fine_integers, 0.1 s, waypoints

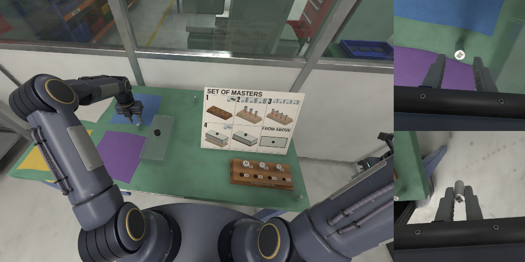R 302 -556 1001, 0 0 -100, 0 -100 0, 15. L 550 361 931, 0 -1 -100, 8 -100 1, 40. Base. Head 5 54. Camera 46 6 1580, 58 5 -81, 9 -100 0
30179,-55636,100143,-31391,78,-10,1469,55005,36131,93078,31335,1299,-56,3981,0,0,0,860,9437

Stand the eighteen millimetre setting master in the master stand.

30187,-55740,100105,-31399,269,-12,712,55064,36040,90746,31340,1297,-40,3981,14,18,0,831,9428
